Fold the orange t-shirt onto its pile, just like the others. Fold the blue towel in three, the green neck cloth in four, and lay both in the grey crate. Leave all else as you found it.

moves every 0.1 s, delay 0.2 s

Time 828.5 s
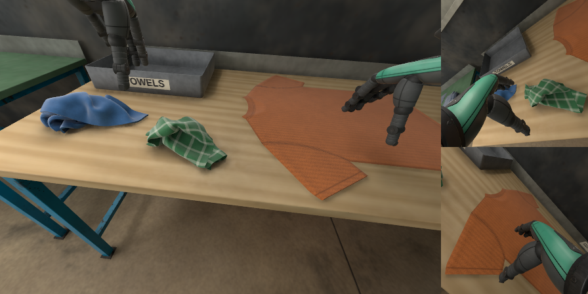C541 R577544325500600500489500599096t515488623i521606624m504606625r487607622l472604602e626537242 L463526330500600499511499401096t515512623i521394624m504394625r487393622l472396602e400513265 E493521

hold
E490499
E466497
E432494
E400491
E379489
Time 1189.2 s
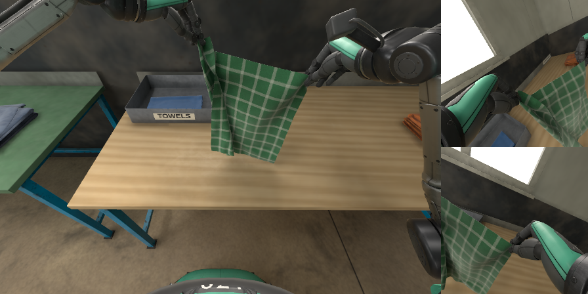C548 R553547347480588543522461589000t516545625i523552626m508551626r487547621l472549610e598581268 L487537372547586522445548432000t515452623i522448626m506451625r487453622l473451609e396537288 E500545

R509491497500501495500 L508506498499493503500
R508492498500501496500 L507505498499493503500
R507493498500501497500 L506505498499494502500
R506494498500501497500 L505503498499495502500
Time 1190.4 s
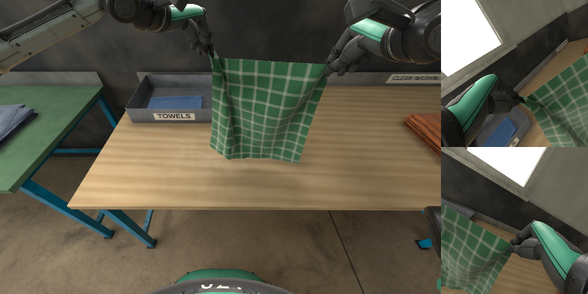C548 R561541346492589544520458589000t516545625i523552626m508551626r487547621l472549610e602575270 L492542371535589528456542421000t515452623i523448626m506451625r487453622l473451609e398533289 E500545

hold
hold
hold
hold
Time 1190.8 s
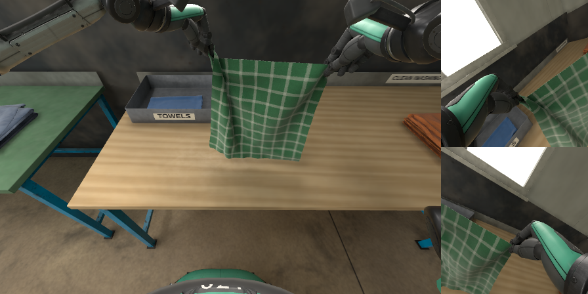C548 R561541346492589544520458589000t516545625i523552626m508551626r487547621l472549610e602575270 L492542371535589528456542421000t515452623i523448626m506451625r487453622l473451609e398533289 E500545

hold
hold
hold
hold
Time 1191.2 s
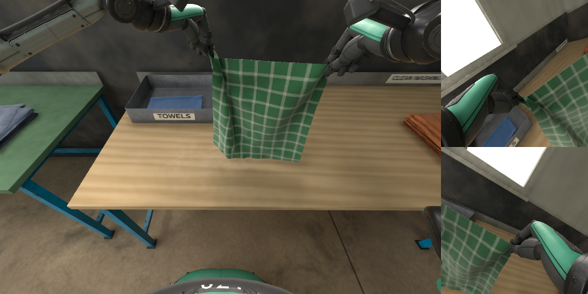C548 R561541346492589544520458589000t516545625i523552626m508551626r487547621l472549610e602575270 L492542371535589528456542421000t515452623i523448626m506451625r487453622l473451609e398533289 E500545

hold
hold
hold
hold
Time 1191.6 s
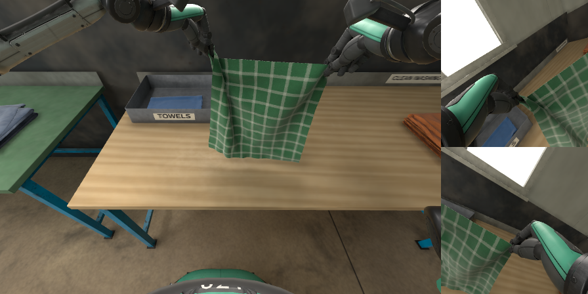C548 R561541346492589544520458589000t516545625i523552626m508551626r487547621l472549610e602575270 L492542371535589528456542421000t515452623i523448626m506451625r487453622l473451609e398533289 E500545

hold
hold
hold
hold
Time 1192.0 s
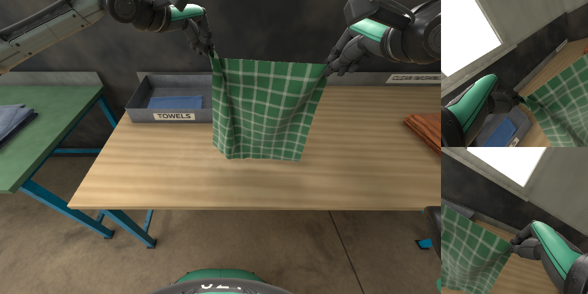C548 R561541346492589544520458589000t516545625i523552626m508551626r487547621l472549610e602575270 L492542371535589528456542421000t515452623i523448626m506451625r487453622l473451609e398533289 E500545

hold
hold
hold
R501499501500498499500 L500500497501503501500
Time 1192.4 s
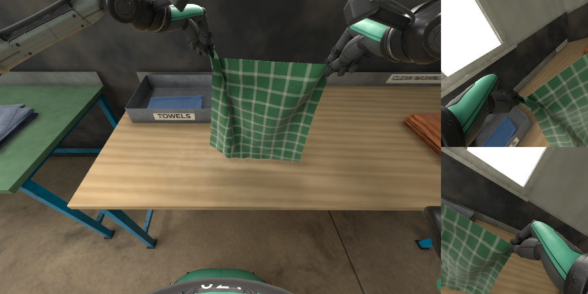C548 R561541346492589544520458589000t516545625i523552626m508551626r487547621l472549610e602575270 L492542371535589528456542421000t515452623i523448626m506451625r487453622l473451609e398533289 E500545

R502499503501496499500 L500500494502506501500
R503500505501495499500 L499499492502507501500
R504500506500495499500 L499499490502508501500
R504499506501495499500 L499500489502510501500
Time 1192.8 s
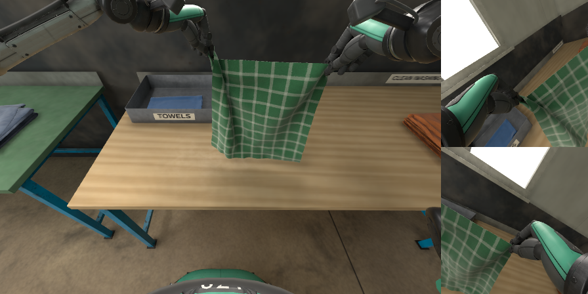C548 R561541347491589544516458589000t516545625i523552626m508551626r487547621l472549610e602575269 L492542369536589527451543424000t515452623i523448626m506451625r487453622l473451609e397533289 E500545

R503499506501494499500t505540478 L499500489502511501500
R503500507501493499500 L499500488502511501500
R504499507501493499500 L499499488502512502500
R504500507501493499500 L499500487503513502500
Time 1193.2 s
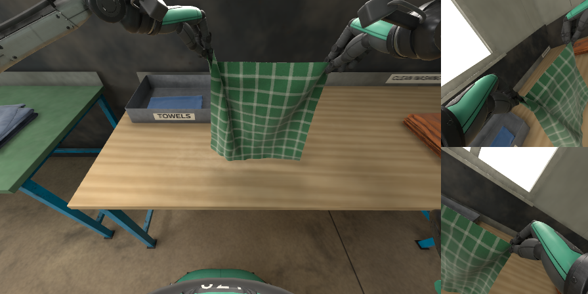C548 R563541350488589544506456590000t515545625i523551626m508552627r487547621l472549610e603576268 L491542364539589524438545435000t514452623i522448626m506451625r487453622l473451609e395535286 E500545

R504500508501493499500 L499500486503513501500
R503500508500492499500 L499500486503514501500
R503499507501492498500 L500500486503514502500
R503500507501492498500 L500500486503514502500e500502500
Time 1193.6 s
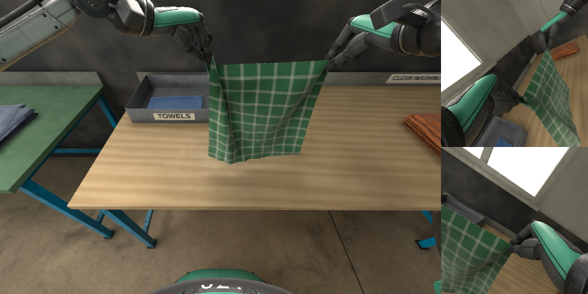C548 R564541353485589543497456590000t515545625i523551626m508552627r487547621l472549610e603576267 L491542359541589521427546449000t514452623i522448626m506451625r487453622l473451609e393537285 E500545

R502500507501491499500 L500500485502515502500
R502499507501491499500 L500499486502515501500
R501499507501492499500m497485492 L500499486501516500500
R501500507501492500500 L501500486500516500500
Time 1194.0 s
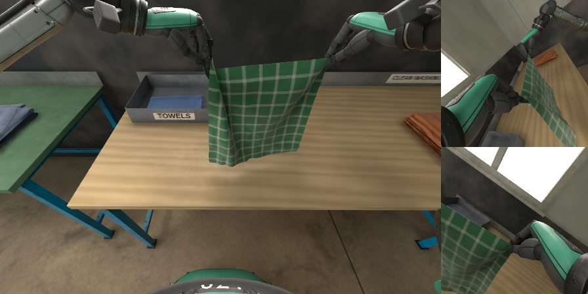C548 R565541356481589542484455588000t515545625i523551626m508553627r487547621l472549610e604575268 L491542352543589516417545468000t514452623i522448626m506451625r487453622l473451609e393538285 E500545

R501500507501491500500 L502500486500515500500
R501500506501491500500 L503500486500515500500
R501500506501491501500m504487493 L504500487500515500500
R501500506501492501500 L505500487499515500500
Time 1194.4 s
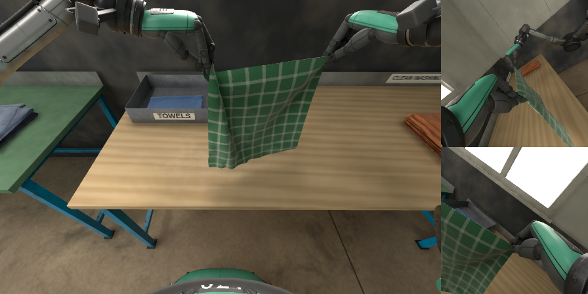C548 R565541359476588540471454584000t513547624i523551626m501551626r487547621l472549610e603574269 L492542345546589505412546491000t514451623i522448626m506451625r487453622l473451609e396542287 E500545

R502500506501492501500 L506500487499515500500
R501500505501492501500 L507500487500515500500e511500509
R501499505502493501500 L507500488500514500500e510498508
R501499504501493500500 L506500489499513500500
